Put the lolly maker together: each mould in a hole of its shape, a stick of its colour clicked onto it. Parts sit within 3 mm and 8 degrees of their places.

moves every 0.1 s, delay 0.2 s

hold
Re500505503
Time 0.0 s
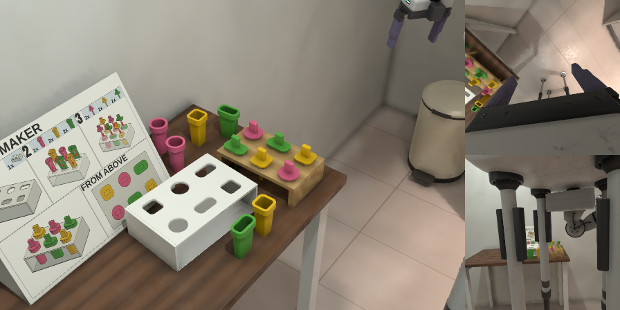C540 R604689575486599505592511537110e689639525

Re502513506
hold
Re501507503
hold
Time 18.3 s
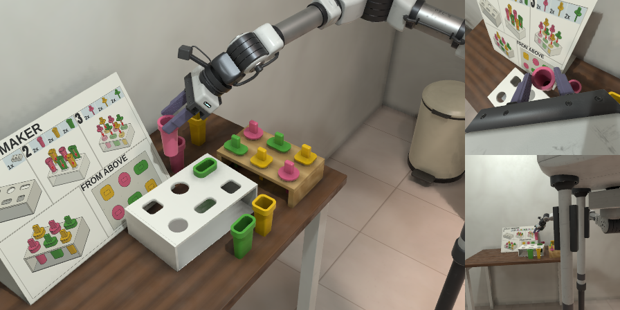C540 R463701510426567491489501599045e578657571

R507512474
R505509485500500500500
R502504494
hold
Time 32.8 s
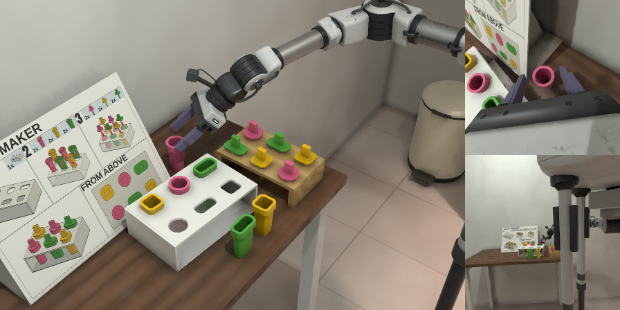C540 R463730535428568486481500598067e586678584

R500501500
R500500500500500500473
hold
R500500500
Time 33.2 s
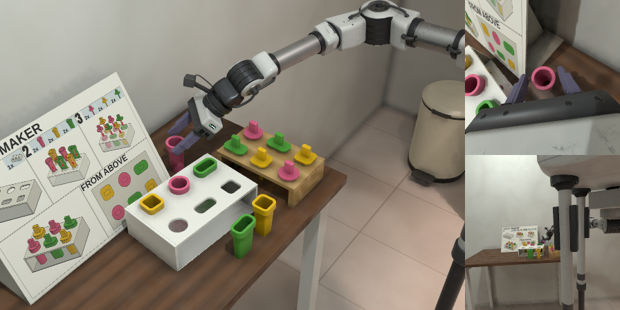C540 R462731535428568486481500598046e585679584

hold
hold
hold
R500494500
R500486499
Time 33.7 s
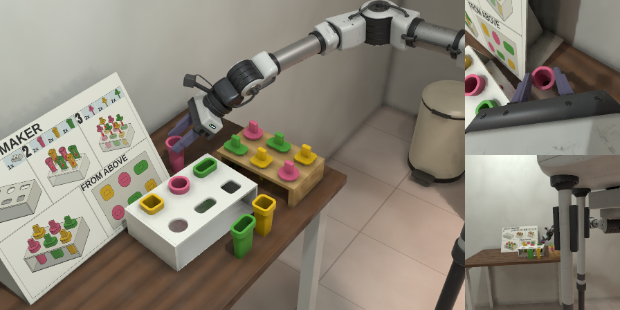C540 R462731535428568486481500598044e585679584

R500479496
R501473490500499500500e498483499
R502466482500497500500e498478497
R502462473500496500500
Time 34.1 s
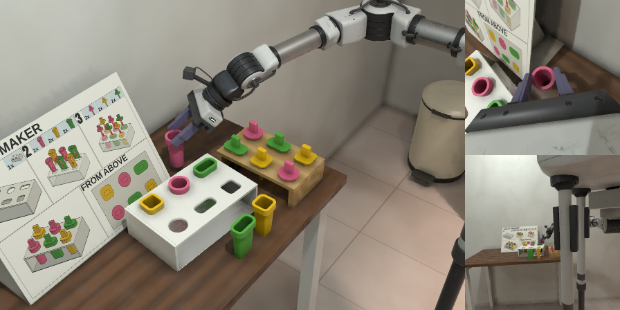C540 R463721532428568485480500598044e585674584

R502464465500495500500
R503468459500495500500
R503478453500494500500
R503488449500494500500
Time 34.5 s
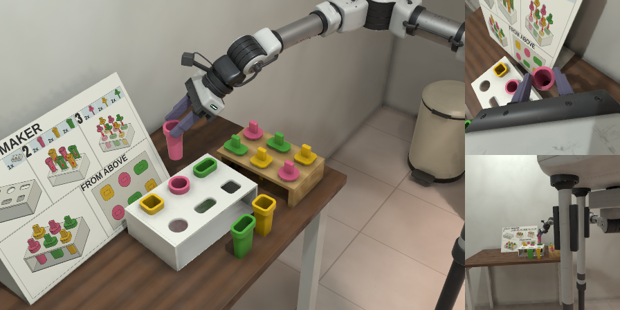C540 R464707519429568480474500596044e582666579

R504496447500494500500
R504499446500493500500
R504500446500494500500
R504500447500495500500
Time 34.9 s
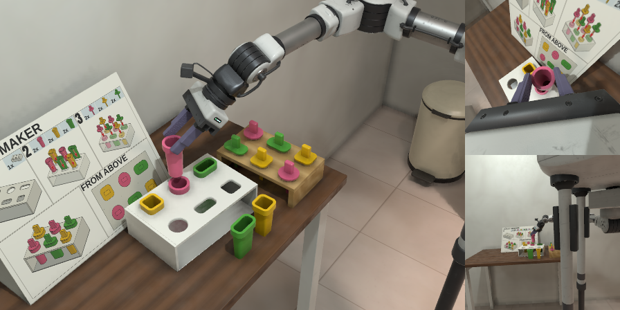C540 R465704493432568473463500593044e575664570

R504501450500495500500
R503502456500496500500
R502504469500497500500
R502506482
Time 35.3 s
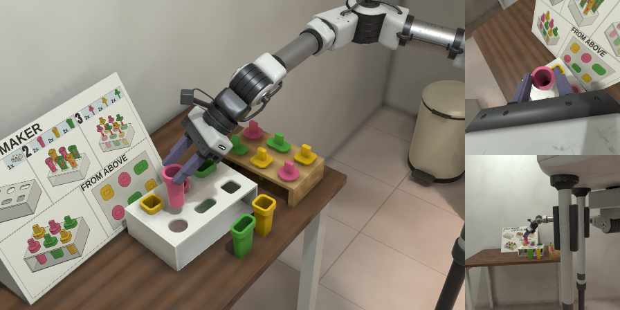C540 R467705473434568469457500590044e569664558

R501504493
hold
hold
hold
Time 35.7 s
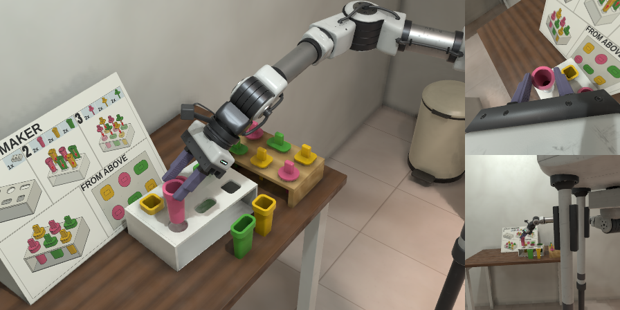C540 R467706470434568468457500590044e568665555

hold
R500505500
R500510500
R501519499
R501527499
R500532500e499512499
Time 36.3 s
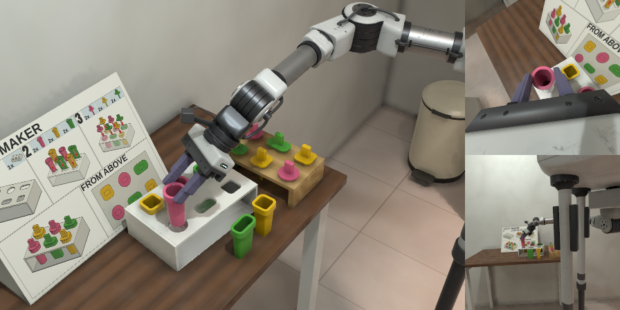C540 R467713470434568468457500590044e568667555

R500534500
R500528500
R500521500
R500515500
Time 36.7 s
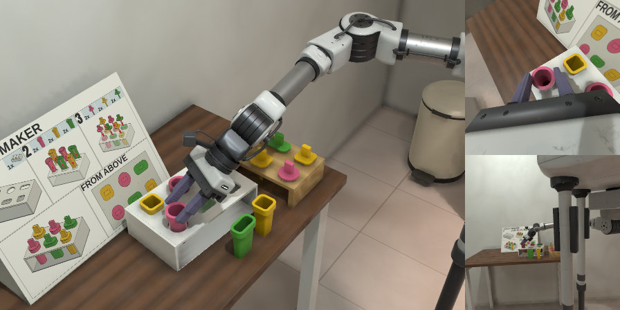C540 R467726470434568468457500590044e567673555

R500510500
R500505500
R500502500500500500516
hold
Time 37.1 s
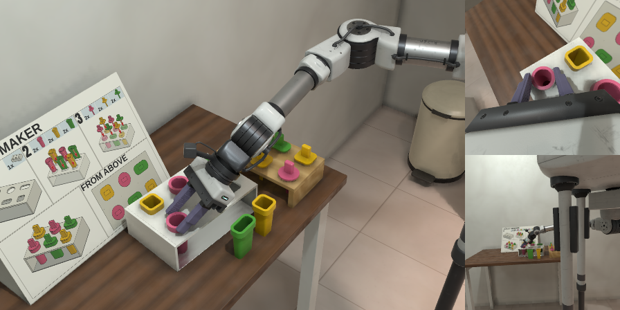C540 R467729470434568468457500590044e567676554

hold
hold
hold
hold
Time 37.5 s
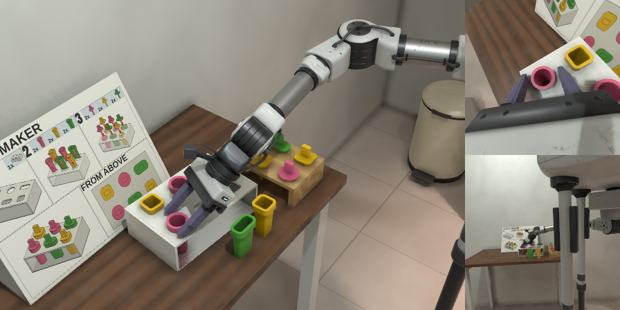C540 R467730470434568468457500590060e567676554

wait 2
R502493501
R505487502500499500493
R509482502500498500500
R516481502500496499500
R528485502500491499500
